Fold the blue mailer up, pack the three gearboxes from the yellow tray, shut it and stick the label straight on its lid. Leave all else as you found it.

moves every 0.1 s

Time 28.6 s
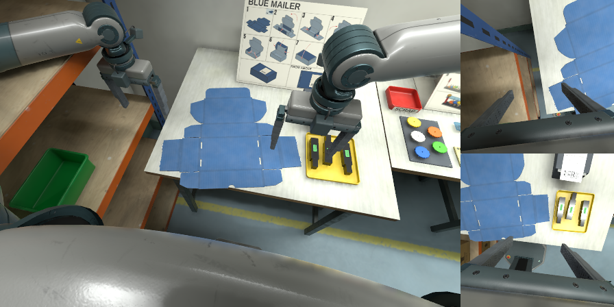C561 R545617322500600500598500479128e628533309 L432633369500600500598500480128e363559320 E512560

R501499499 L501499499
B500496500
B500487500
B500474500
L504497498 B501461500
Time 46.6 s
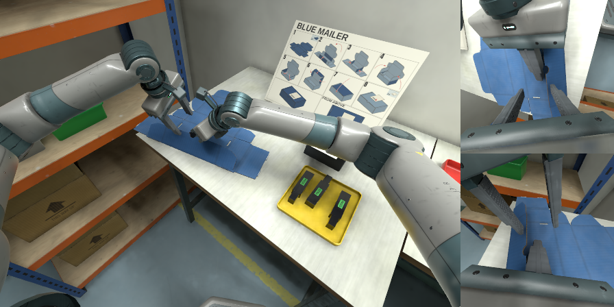C548 R467626388445571543561499580000e583582327 L461616391516593533458536417070e380574328 E509548

L479492476493500503500
L464495471493500504500
L453503475
L446511487498500501500
L445516499
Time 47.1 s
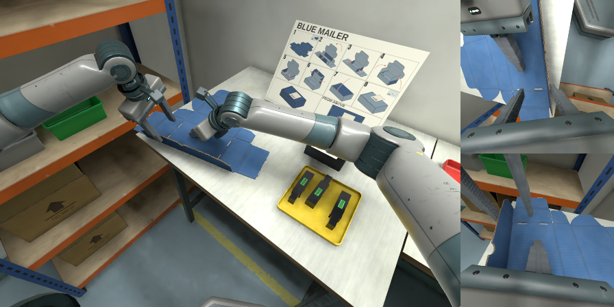C548 R467626388445571543561499580000e583582327 L448615382513596527457529415070e370572320 E509548

L453517514
L465516524
L484508531
L501499533
L517492530e524498525
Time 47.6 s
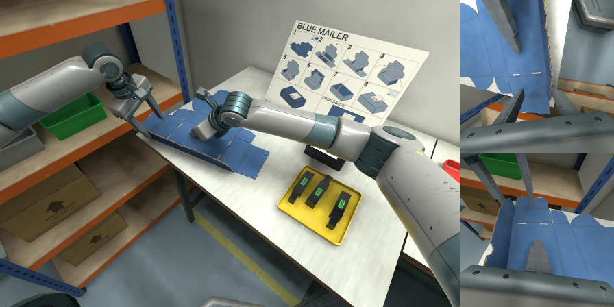C548 R468626388445571543560498580000e583582327 L437620392513596526457529414070e366572316 E509548

L527490524
L534491514
L538493504
L537496493
L534500483
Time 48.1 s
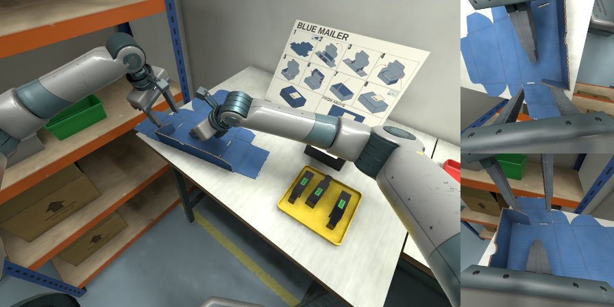C548 R467626388445571543561499580000e583582327 L450617395513596526457529414070e376572326 E509548

L528503474
L520506469
L511505475
L502503489
L487498514
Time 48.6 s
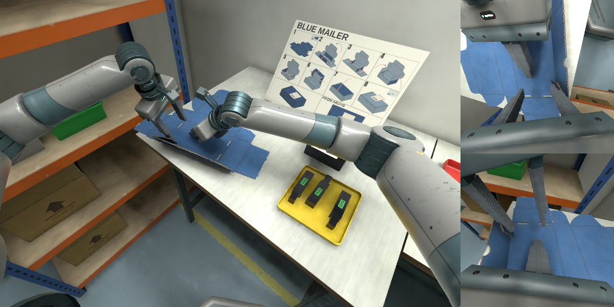C548 R467626388445571543560499580000e583582327 L456618387513596526457529415070e377574326 E509548

L472495535499499500500
L459496544497493499500
L455500541494486498500
L466504533490475497500
L482506527486467496500
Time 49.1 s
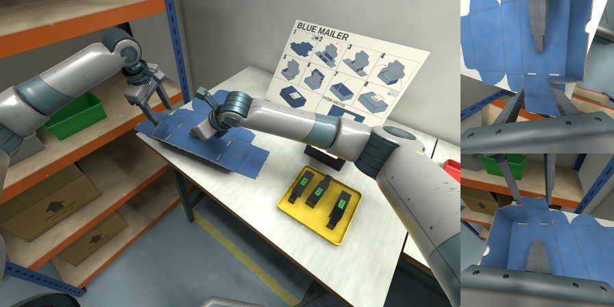C548 R468626388445571543560499580000e583582327 L442618401512597522469525408070e377572327 E509548

L496506523484461497500
L503507521484458498500
L506507519484457500500e543496527
L507507518485457501500e544494526
L509506519488457502500e544494524
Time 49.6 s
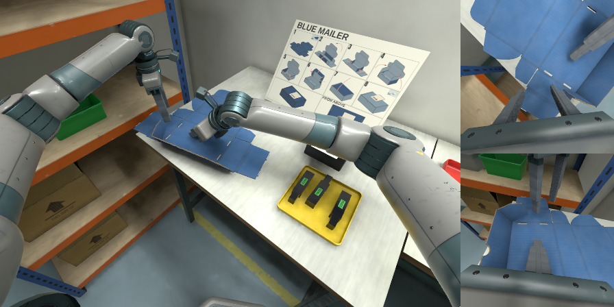C548 R467626388445571543561499580000e583582327 L443621410507600503531501405070e392571337 E509548

L512505518490456502500e542494521
L516504518493455502500
L519505517495455502500
L520512516497458502500
L519518514498462501500
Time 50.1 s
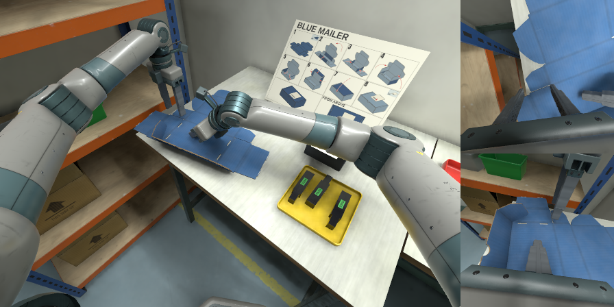C548 R467626388445571543561499580000e583582327 L449624417505600497580494440070e407569344 E509548

L513517509499474501500
L507511505
L503504502
L500501500501498500500
L500500500
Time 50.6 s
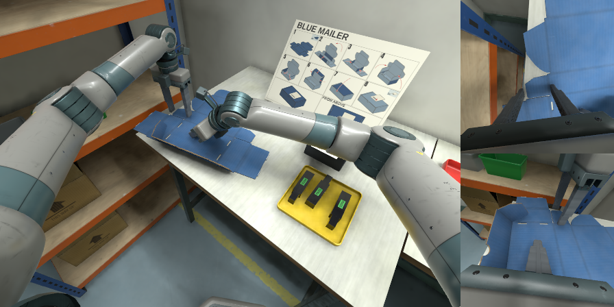C548 R467626388445571543561499580000e583582327 L452627419505600497589495456070e412571345 E509548

hold
hold
L502502502500501500500
L505504504
L510504502500502500500
L512502498500501500500
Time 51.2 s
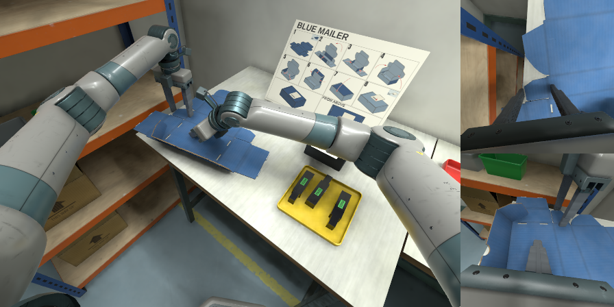C548 R467626388445571543560499580000e583582327 L454628420505600498589495455070e414571345 E509548

L510501496
L507499497
L509488496
L512475494
L518466491
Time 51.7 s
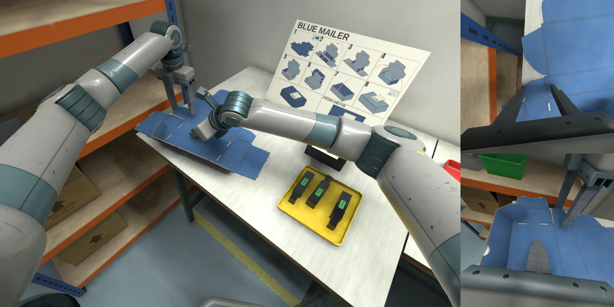C548 R468626388445572543561499580000e583582327 L456624419503600498589496455072e415570345 E509548

L525465487498500499500
L532472484495500500500
L537481481493501500500e525487508
L540493480492501501500e526486507
L540504480492501501500e528491507
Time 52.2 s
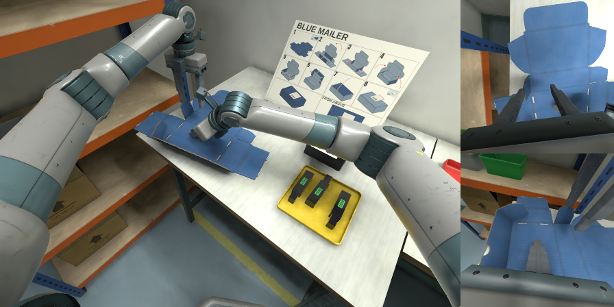C548 R467626388445571543560498580000e583582327 L467612414500600493589497455070e421564349 E509548

L538516481492500501500e527499504
L534526483492500501500e527502504
L528531486493500501500e526506503
L519529489494500502500e525506502
L503523497495501503500
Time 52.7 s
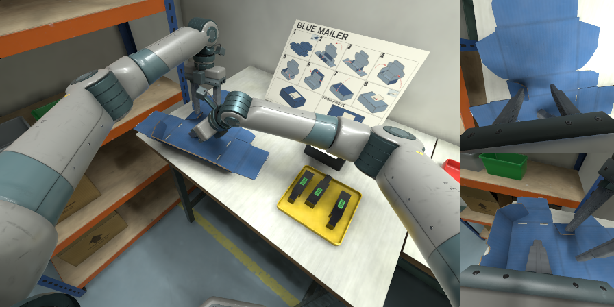C548 R467626388445571543560499580000e582582327 L479623408497599483589495456070e431564350 E509548

L486514505496501503496
L473507511497501504500
L466503514498500504493
L465502515498500505500
L465501515498501505490
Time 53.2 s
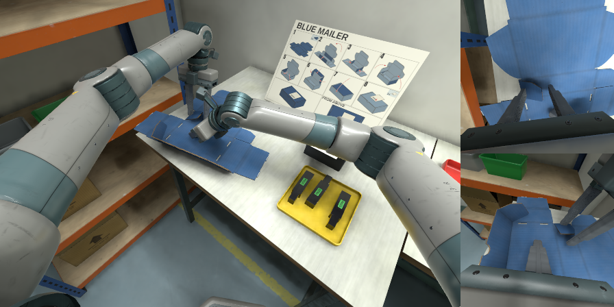C548 R467626388445571543560499580000e582582327 L469625412492597479589498455049e435563350 E509548

L467502515497501504500
L469502513496501504471
L478501509
L488500504
hold
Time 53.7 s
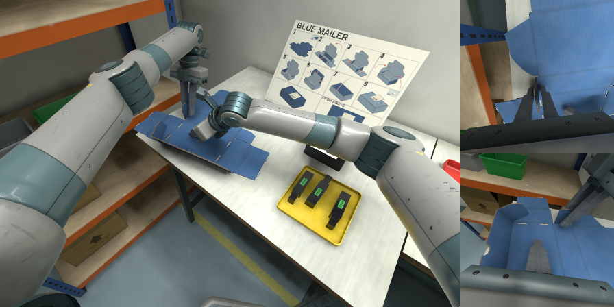C548 R467626388445571543560499580000e582582327 L460626416488596475589500454020e444559351 E509548

L497500500500500501480
hold
L498500500501500500500
L498500501504500498500
L498499500508499496500
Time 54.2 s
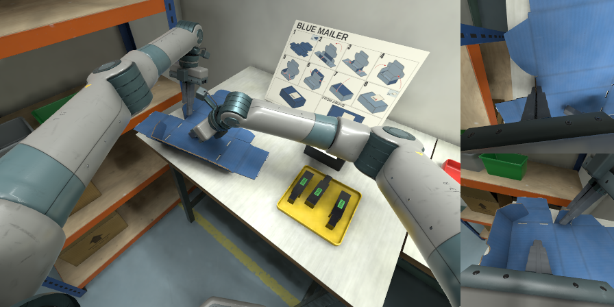C548 R467626388444571543560499580000e582582327 L460626416488596476589500454002e443559351 E509548

L497498499511499495500
L497498499513499494500
L497498498514500493500e442511491
L497498498513500493500
L497498498514500493500
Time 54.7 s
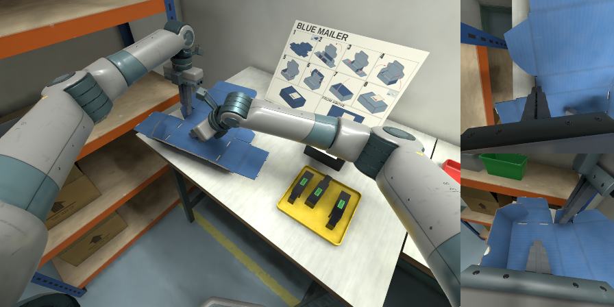C548 R467626388445571543560499580000e582582327 L459625416495600491589500454002e420564348 E509548

L497498498517500491500
L496497497523499488500
L496496496528499485500
L495496495534499482500
R499514498 L494497494538499480500
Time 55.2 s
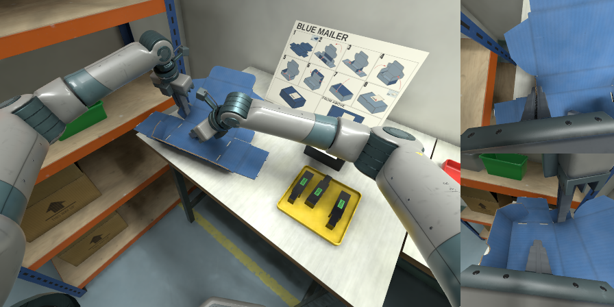C548 R467626388445571543560499580000e582582327 L459623414514595528589500454002e394571338 E509548

R508500494497500499500 L493498493541499479500
R521482489496499500500e523483500 L493499491542500478500
R540470487493498502500e543478495 L494500492532500483500e449526445
R556461490491496507513 L498501492519500491500
R567465492488494511500 L501502494507500498500
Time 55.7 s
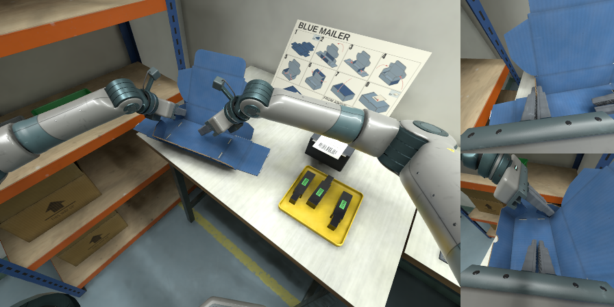C548 R477619385443572538559504581006e594577325 L457621411534568565589499455002e369583314 E509548

R573472494487494514513
R574476495487494515500
R573477496487494515510
R573478497487495516500
R572478498488496516515
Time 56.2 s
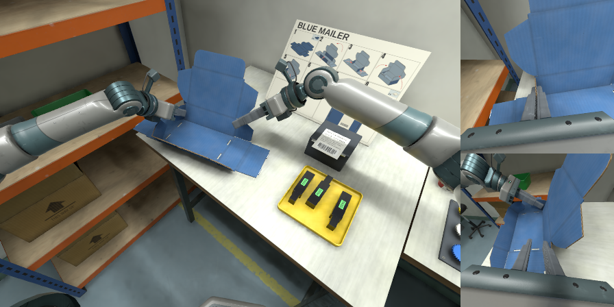C548 R509609383425564519548532581043e618578313 L457621411534567566589500454002e368583313 E509548

R557484509489497515500
R535490523491497512500
R514496525494498508500
R503499517
R500500507
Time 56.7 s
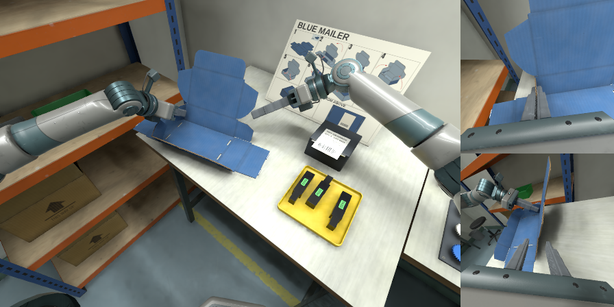C548 R521606390417555510540547579044e620582310 L457621411534567566589500454002e368583313 E509548

hold
hold
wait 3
R500500500
hold
hold
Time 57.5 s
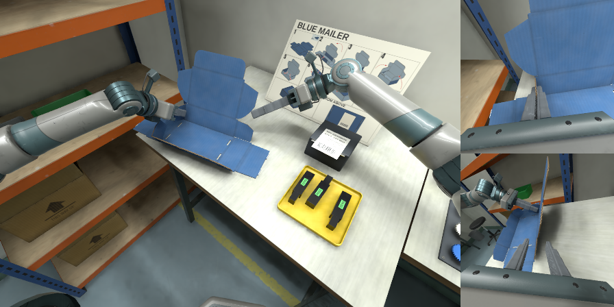C548 R520606391417555511541546579044e619582311 L457621411534567566589500454002e368583313 E509548

hold
R482510502e487503508
R464521505501499500496e475508513
R452530505
R452534504502499499495
R460533500
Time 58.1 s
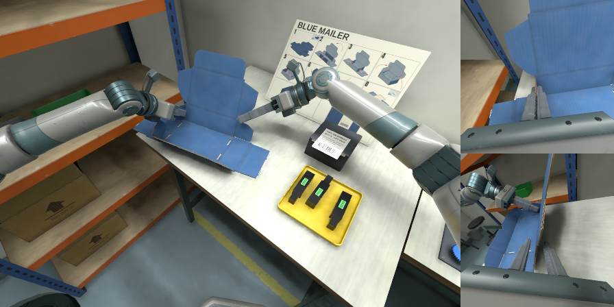C548 R508614392417555510540546580035e611585315 L457621411534567566589500454002e368583313 E509548

R470530497501500500495
R482521496
R492511497500501500470
hold
hold
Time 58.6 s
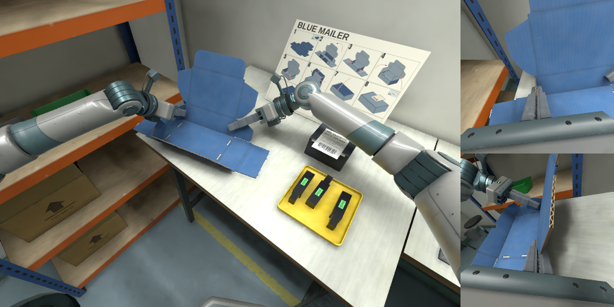C548 R500622392417555511540545580002e606590316 L457621411534567566589500454002e368583313 E509548

R500501499500500500500
L501502499500500500528
hold
hold
hold
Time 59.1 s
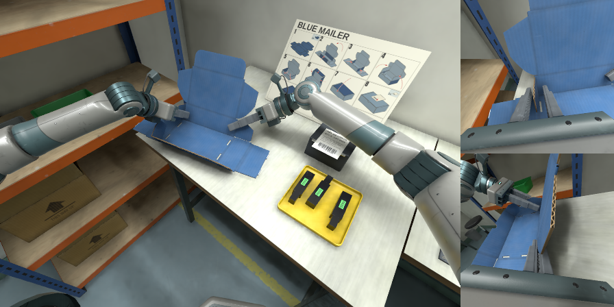C548 R500622392417555510540546580002e605590315 L457622411534567566589500454030e368583313 E509548

R500500498502500499500 L499496496
R500500497508500496500 L490484485499500501500
R499499496515500492500 L479471475496500503500
R499499494520500490500 L462466479488500507500
R498499494523500488500e516487497 L452471487479498509500
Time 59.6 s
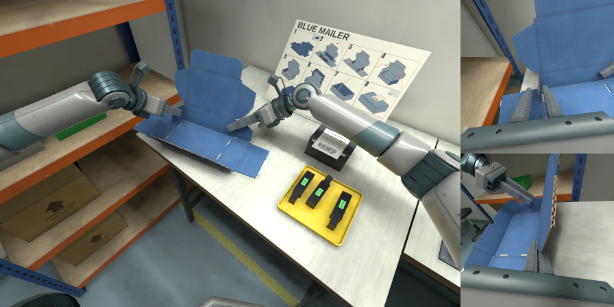C548 R500622391421559519543530585002e608588315 L449614405531573561589501455030e363578310 E509548

R498500494523500488500 L456482483473491502500
R499500494523498488500 L467491471472482493516
R503501496517494492500 L476497460473473487500
R508501497510489495500 L479500455474468486520
R512501500504485498500 L481501454474466486500e488491487
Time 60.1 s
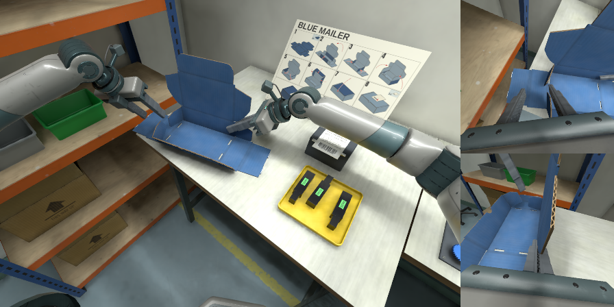C548 R500621390426561529539504592002e613584314 L436611393526588539596478486062e360569309 E509548

R514502501501483499500 L482502454474466487515
R514501501501483499500 L482501456474465489500
R512501500501483499500 L482502457475464490514
R512501500501483499500 L484503462476463492500
R511501499500483499500 L485506469477462494507
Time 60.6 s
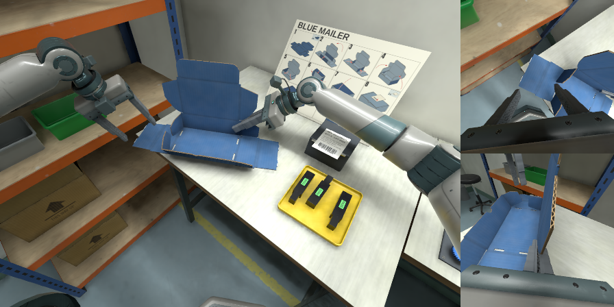C548 R505621390422562511517504598002e610585315 L429613376526595520584468543098e355566302 E509548

R508501499500488500500 L487508477479461496500
L488511483480460497500
L489513487482459498500
L489514490483458499500
L489515492483458500500
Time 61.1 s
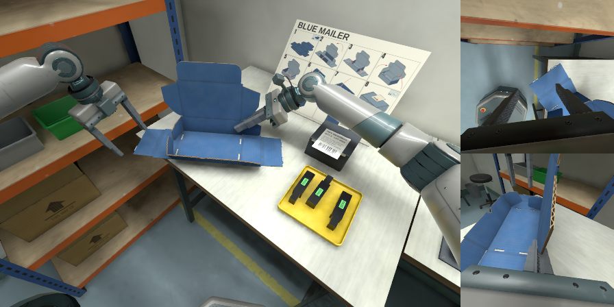C548 R506621390421561505509504599002e607585317 L424618370522597508545483588098e354566301 E509548

L490514493484458501503e504503505
L490514493485458502500e504503505
L491513494486460503500e504503505
L494510495490471503500e504503505
hold
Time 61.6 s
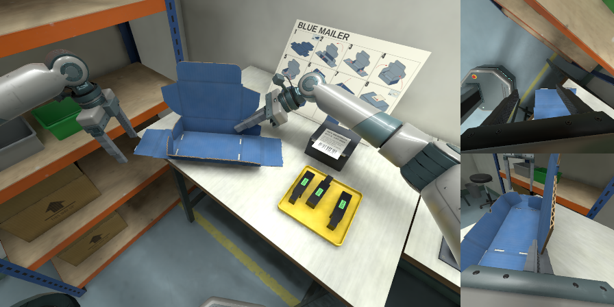C548 R506621390421561505509504599002e607585317 L420623368518598499494502600101e355568303 E509548

L499501498498494501500
L500499499
hold
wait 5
L502498498
hold
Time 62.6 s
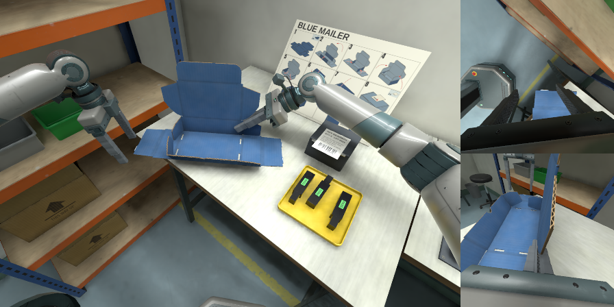C548 R506621390421561505509504599002e607585317 L420623367517598498492503600101e355568303 E509548

L502498498
hold
hold
R503497501496499503500 L502504502499500492500
R504492501491498507500 L502508504499501486500
R505488502487498511500 L501508504499501486500
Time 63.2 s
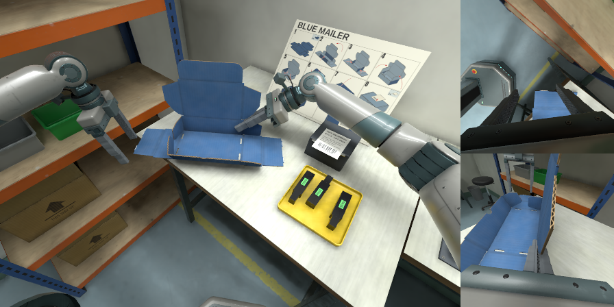C548 R506621390420560502508508599002e606585317 L420624368523597497492505600101e354568301 E509548

R504485502486499512500 L503504502
R503488501490500510500 L514501497
R502493500495500505500 L525500494
R500501499498500499500 L524499494
R499508500499500494500 L516497496501500500500
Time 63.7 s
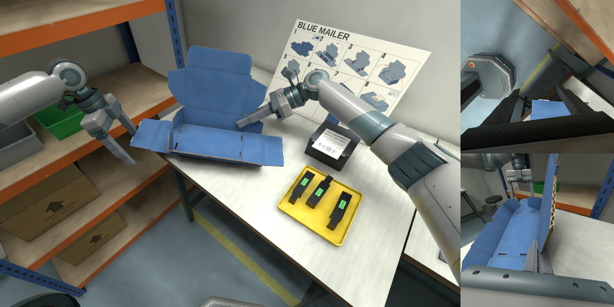C548 R507618391414551494506522597002e602586318 L426626367530595497493505600101e354570301 E509548

R497512499499500491500e492489508 L512486496507500499500
R495512499500500491500 L515475494516500498500
R496508499 L522468492526501497500
L528466489532501497500
L537471488530500498500
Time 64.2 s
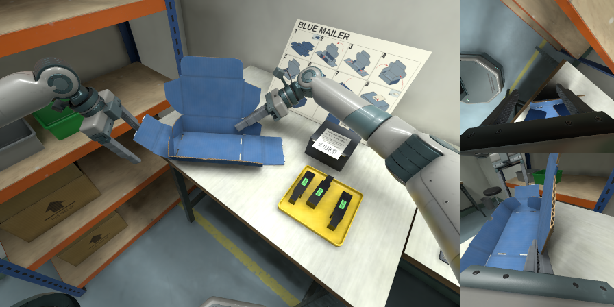C548 R506621391420559492507523597002e600583321 L432618366532593519493482598101e350566294 E509548

R501501500501502498500 L543477489524500500500
R501501499506502498500 L547487491515498505500e521513530
R501501498511502498500 L547494493508495511500e538519554
R501501498513501499500 L541498495504493515500e550522565
R501501497513501499500 L534499496503492517500e560531565
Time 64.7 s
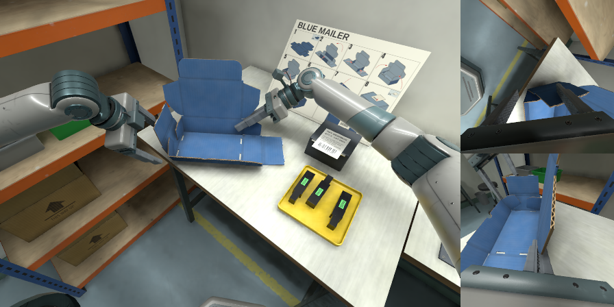C548 R506621391421561498508515599002e603583319 L449613362523588541492460591101e357570305 E509548

R501501497512500499500 L527499498502492518500e570549559
R500501497509500499500 L520499507500494514500e564548545
L514499518498496508500
R500501498503500500500 L509499527496498504500
L507498531494500502500
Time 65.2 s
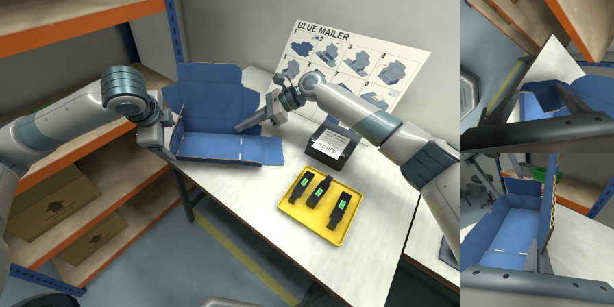C548 R506622390421562504509505600002e607584317 L457612367505591542491458590101e378584322 E509548

L506498525494500501500
L504499515495501501500
L507505506492501501500
L513512502488501501500e518497514
L519513501484501501500e522490519
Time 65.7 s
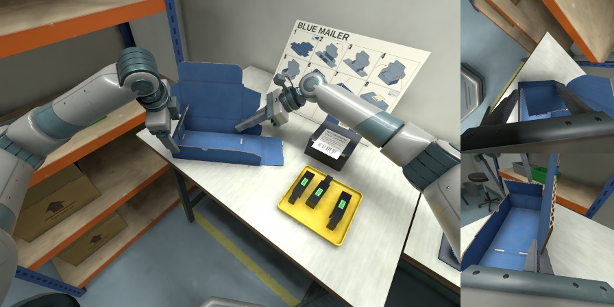C548 R506621391421562506510503599002e608584317 L459613373502594533491467594101e384583327 E509548

L524510500483501501500e524483522
R498501497 L524508499481501501500e524476523
L522510498478501502500e525473523
L517511498481501501500e519479517
L510509499
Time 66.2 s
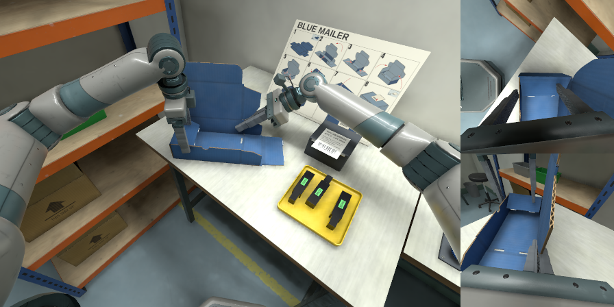C548 R506621391421561506510503599002e608584317 L467616373499600509493491599101e393574336 E509548

hold
hold
hold
hold
L494503492499513500500e490490497
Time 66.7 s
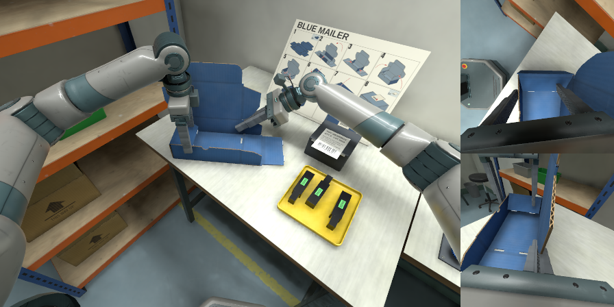C548 R506621391421561506510503600002e607584317 L468617373500600505494495600101e394572337 E509548

L489503486499527500509e481486493
L482503484500539501500
L479502488501544501500
L478502493502545502500
L479502497503545503495
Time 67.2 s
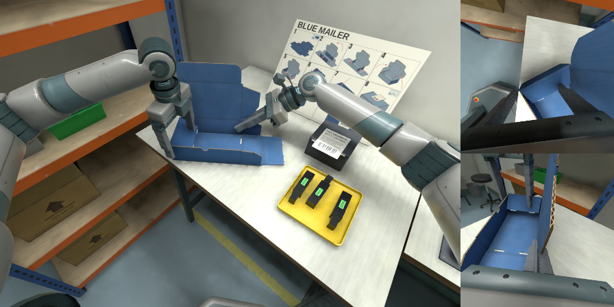C548 R506621390421561504508504600002e607584317 L462617369501600507546493589110e385568333 E509548

L483502501505545504500
L487502504508544505487
L491502506510544506500
L495502507511543507482e489495493
L499501507512543508500
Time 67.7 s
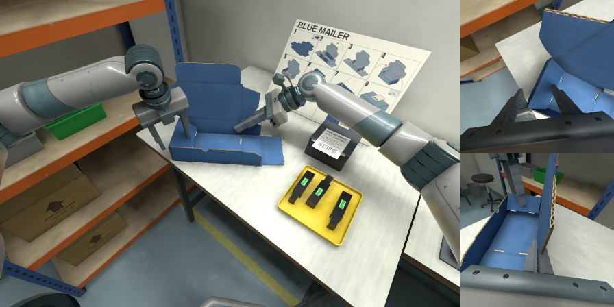C548 R505621390421561504508504600002e607584317 L457618371502598519589489544075e379567328 E509548

L502500507512542509480
L504497510513542510500
L505497513512539511487
L506503515510529509500
L506512515508516506500
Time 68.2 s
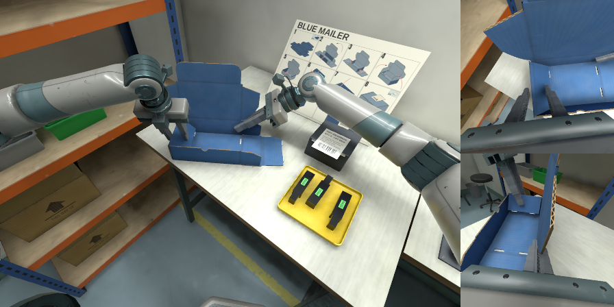C548 R506621390421561505509504600002e607584317 L459618376504594534600499492042e377565327 E509548

L506521514
L504525512503501501500
L502519508502500500500
L500511504501500500497
L496503502
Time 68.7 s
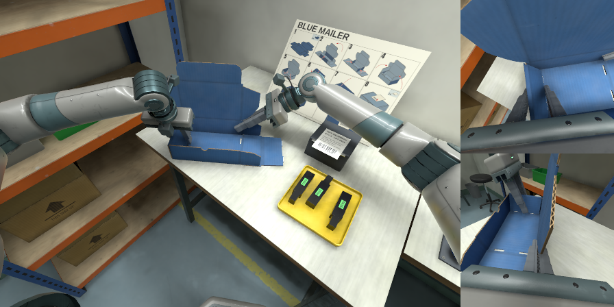C548 R506621390421561505509504600002e607584317 L460625379504593537599500489039e378569327 E509548

L493499501500500500474
L493499500
R503499498500499499528 L496500499501500500490
R518487498 L500500499501500501492
R535471495501500500500 L500499499501500501493
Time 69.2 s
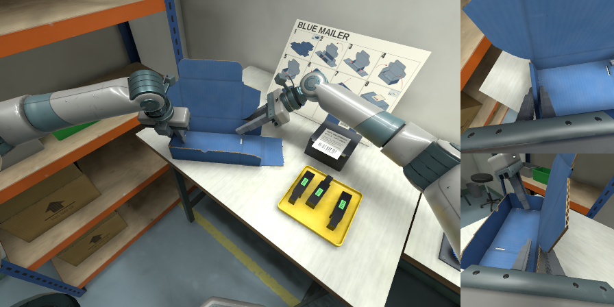C548 R508620390421562504509504600030e608584316 L458625380504593537599500490009e376569325 E509548

R546459488505500499500 L500499499500500501493
R543459478510500499497e548482476
R523466466517500498500 Le501496502
R499475459522500497492
R469484467518500498500
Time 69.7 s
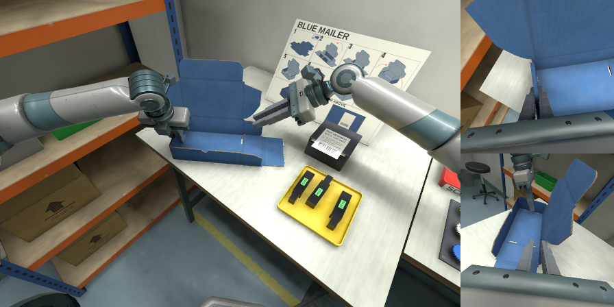C548 R520607381423562515510488599019e626577307 L458625380504593537599500489009e376568326 E509548

R446490484511500498495
R432494501503500499500
R426496509
R426496511499501499500
R426496511499501499486e440493535
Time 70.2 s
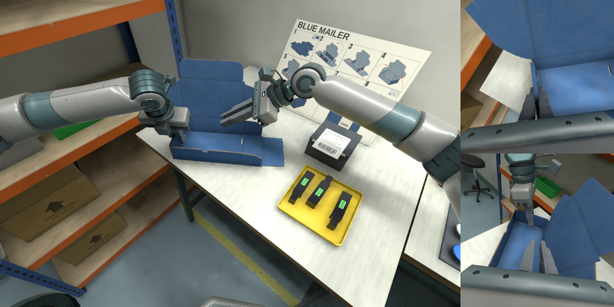C548 R492605380424562520509480597000e613577316 L458625380504593537599500489009e376568326 E509548

R426497510e438492532
R426499511499501499500
R427505511
R432508512
R451508508
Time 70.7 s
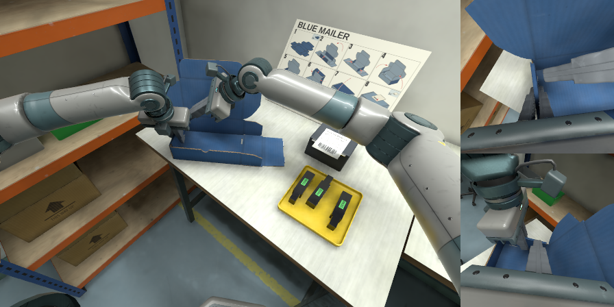C548 R463606385425564520510481598000e587574327 L458625380504593537599500489009e376568326 E509548

R474506504
R492510501
R499516500
R500522499
R500523499
